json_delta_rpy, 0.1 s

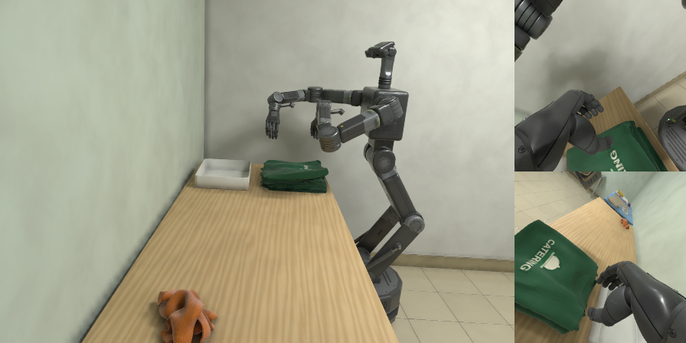R 543 -72 243, 0 3 -100, 3 100 3, 49, tips 15 15 125, 21 79 126, 4 79 125, -12 80 122, -28 82 109. L 290 -72 242, 0 -3 -100, -4 100 -3, 50, tips 15 -14 124, 21 -79 125, 4 -80 125, -13 -80 122, -28 -82 110. Base. Camera 554 2074 678, 4 -96 -29, -100 -5 5

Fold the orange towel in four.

{"right": {"position": {"x": -0.1, "y": -1.1, "z": -1.5}, "rotation": {"roll": -0.5, "pitch": 0.1, "yaw": -0.7}, "middle": {"middle_x": 0.0, "middle_y": 1.0, "middle_z": 0.0}, "little": {"little_x": 0.0, "little_y": 0.9, "little_z": 0.0}}, "left": {"position": {"x": 1.7, "y": 2.4, "z": -0.4}, "rotation": {"roll": 0.4, "pitch": 0.0, "yaw": 1.0}, "grip": 0.53}}
